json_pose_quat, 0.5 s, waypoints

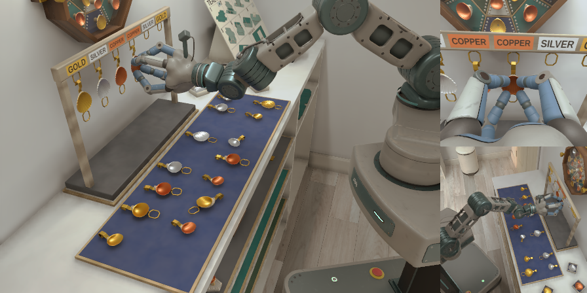R 630 -376 235, 86 -51 1, -36 -63 -69, 25, tips 0 -23 156, 21 0 155, 0 21 155, -22 0 155. Base. Camera 557 597 631, -11 -82 -57, -99 15 -2
{"arm": {"position": [0.630, -0.376, 0.235], "rotation": [0.081, -0.563, 0.423, -0.705], "gripper": 0.025, "thumb": [0.000, -0.023, 0.156], "index": [0.021, 0.000, 0.155], "middle": [0.000, 0.021, 0.155], "ring": [-0.022, 0.000, 0.155]}, "base": [0.000, 0.000, 0.000]}

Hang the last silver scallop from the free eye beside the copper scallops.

{"arm": {"gripper": 0.039, "thumb": [0.000, -0.029, 0.158], "index": [0.029, 0.000, 0.157], "middle": [0.000, 0.029, 0.158], "ring": [-0.028, 0.000, 0.157]}}
